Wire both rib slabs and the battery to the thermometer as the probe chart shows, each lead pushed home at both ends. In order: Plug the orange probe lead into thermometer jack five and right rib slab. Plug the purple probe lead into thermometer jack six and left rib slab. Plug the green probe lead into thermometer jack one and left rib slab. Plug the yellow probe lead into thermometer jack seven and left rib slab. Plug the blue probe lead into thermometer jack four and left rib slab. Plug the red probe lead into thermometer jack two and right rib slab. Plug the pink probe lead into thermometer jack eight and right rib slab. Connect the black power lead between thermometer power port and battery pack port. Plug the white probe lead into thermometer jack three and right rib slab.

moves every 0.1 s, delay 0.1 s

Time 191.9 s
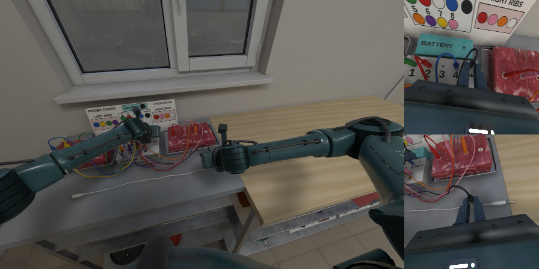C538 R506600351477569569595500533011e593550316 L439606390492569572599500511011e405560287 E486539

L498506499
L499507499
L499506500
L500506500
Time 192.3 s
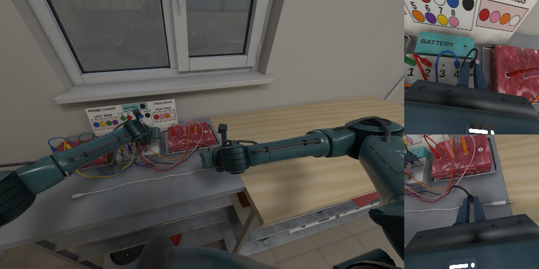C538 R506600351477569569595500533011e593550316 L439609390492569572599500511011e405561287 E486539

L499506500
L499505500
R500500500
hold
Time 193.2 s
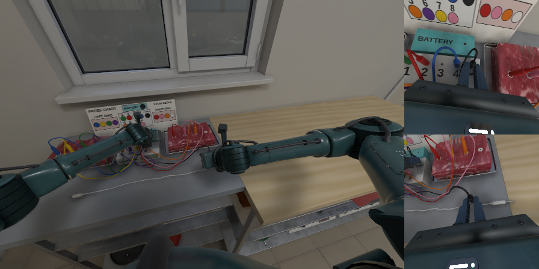C538 R506600352477569569595500533011e593550316 L438611390492567574599500511011e405563286 E486539

hold
L499504499
L499500499
L500499499
hold
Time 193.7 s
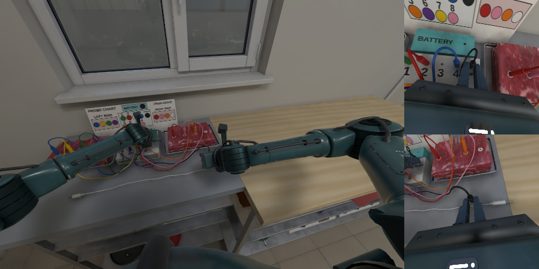C538 R506600351477569569595500533011e593550316 L438611390492568572599500511011e405562286 E486539

hold
hold
L499504500
L499509500
L499510500
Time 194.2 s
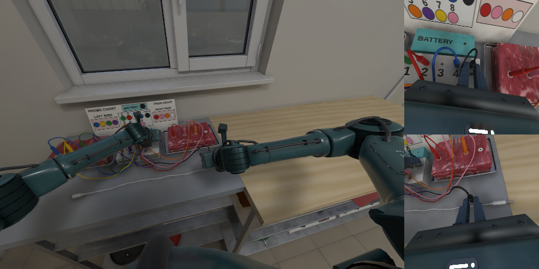C538 R506600352477569569595500533011e593550316 L438611390492568573599500511011e405563286 E486539

L499509500
L499506500e501497501
L499503500498500500515
L499502500498500500508
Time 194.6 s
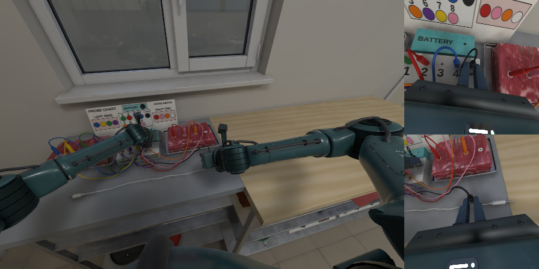C538 R506600352477569569595500533011e593551316 L438612390492568573599500511011e405562286 E486539

hold
L501499500
hold
hold
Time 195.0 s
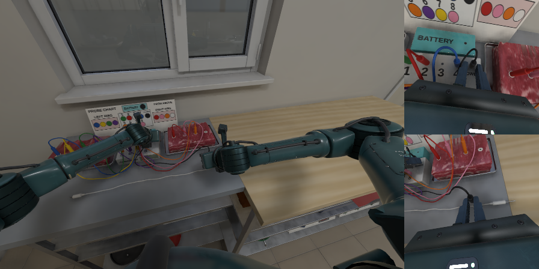C538 R506601351477569569595500533011e593551316 L438612390491569572599500511019e406562286 E486539

hold
R505493485500499501500 L500496496
R511485470500497501500 L501490490
R513482466500497500500 L501481483
R511484471500498499500 L502475477
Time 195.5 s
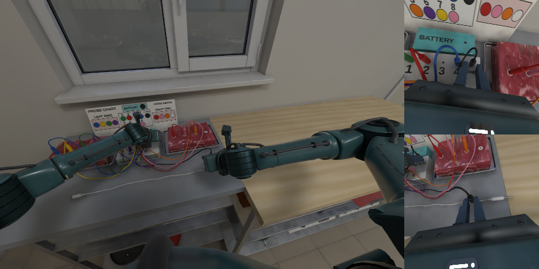C538 R509596343474568568594500535011e598549313 L439609387492569572599500511019e402561285 E486539

R507490482 L500473472497502502500
R503496493500499500500 L497475470493505505500
L493482472489509508500e482477493
Re500496501 L489490473485512511500
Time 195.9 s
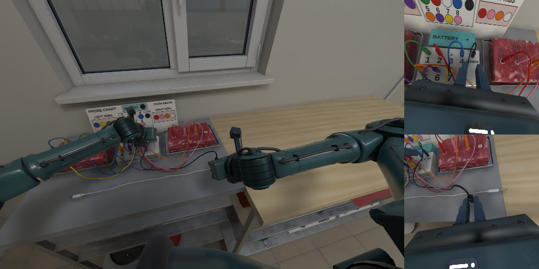C538 R511593337473569568593500537011e600549311 L438598375492573568600506506019e393554281 E486539

L485496475482515513500
L483499476480517515500
L482500476479517515500
L482500477480516515500
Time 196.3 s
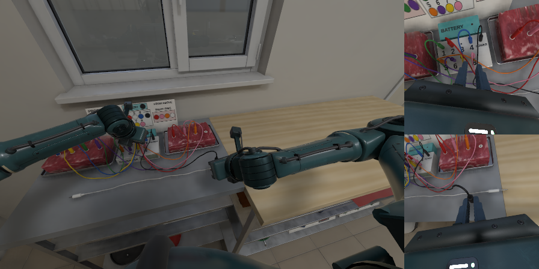C538 R511593337473569568593500537011e600547312 L432596364489586549595524480019e390546280 E486539

L481499477480516515500
L481499477480517515500
L481498476480517515500
L480498476480516515500
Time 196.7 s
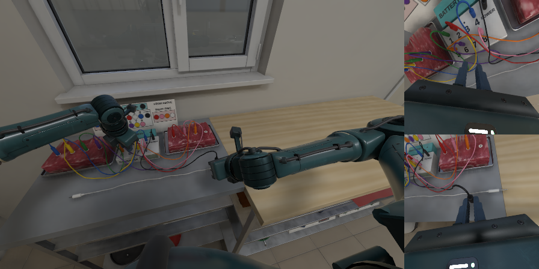C538 R511593337473569568593500537011e600547312 L424595354478594526579533449019e390540281 E486539

L479497475480516515500
L478497474480516515500
L477497474480517515500
L476496474480517515500e500489500
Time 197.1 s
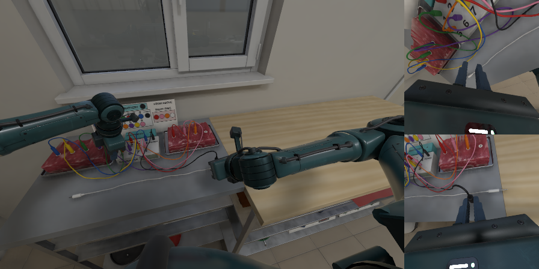C538 R511593337473569568593500537011e600547312 L415594343460592505556529422019e391537281 E486539

L476496473480516515500e500482499
L476495474481516515500e502476500
L478495477482515514500e502478499
L481495480484513512500e502486500
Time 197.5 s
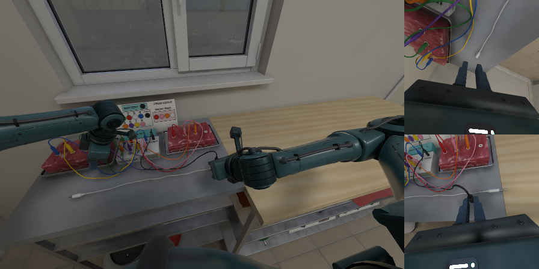C538 R511593337473569568593500537011e600547311 L404592332440580492529513405019e391528280 E486539

L487497485488509509500e501490499
L491498490492505506500e502491500
L496499496
L499500499499501501500
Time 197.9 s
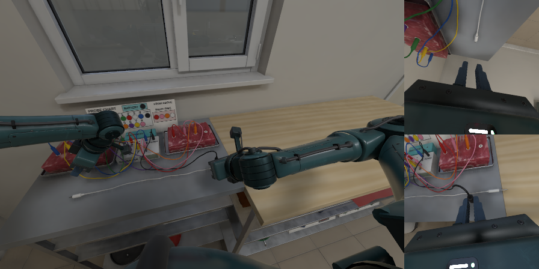C538 R511593337473569568593500537011e600547312 L399591326430571488517500401019e391525280 E486539

hold
L500500500
hold
B501504500
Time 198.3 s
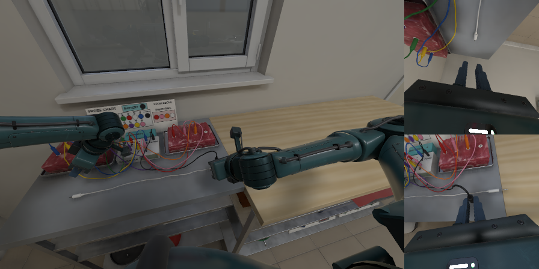C538 R511593337473569568593500537011e600547311 L399591326430570489516500401019e391525280 E486539

B502511500
B503518500
R498500500 B504524500
B505529500
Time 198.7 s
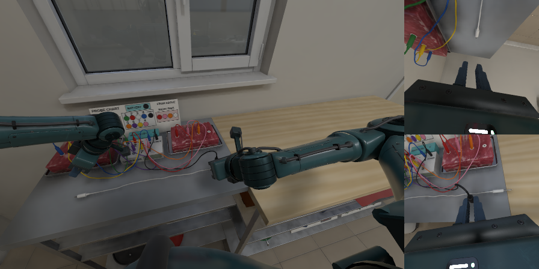C538 R511593337473569568593500537011e600547312 L399591326430570488516500401019e391525280 E486539

B506532500
B506533500
B506532500
B505530500
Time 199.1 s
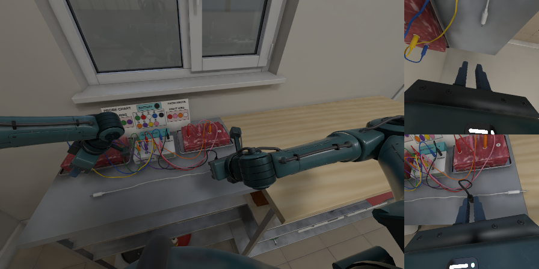C538 R511593337473569568593500537011e600547312 L399591326430570488516500401019e391525280 E486539

B504525500
B504520500
B503513500
B501506500
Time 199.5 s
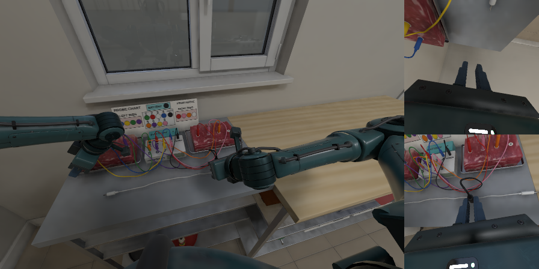C538 R511593337473569568593500537011e600547312 L399591326430571488516500401019e392525280 E486539

hold
hold
hold
hold
